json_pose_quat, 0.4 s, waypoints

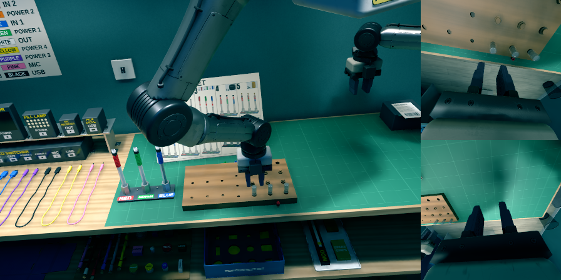R 210 -260 249, 0 0 -100, -39 -92 0, 32. L 161 195 111, 0 0 -100, -47 -88 0, 27. Base. Camera -465 608 770, 75 -34 -56, -47 -88 -9
{"right": {"position": [0.210, -0.260, 0.249], "rotation": [0.001, 0.980, -0.199, 0.000], "gripper": 0.032}, "left": {"position": [0.161, 0.195, 0.111], "rotation": [0.000, -0.971, 0.241, -0.001], "gripper": 0.027}, "base": [0.000, 0.000, 0.000]}

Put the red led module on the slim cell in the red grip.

{"right": {"rotation": [0.000, 0.981, -0.194, 0.000]}, "left": {"position": [0.110, 0.148, 0.055], "rotation": [0.001, -0.971, 0.237, -0.001]}}
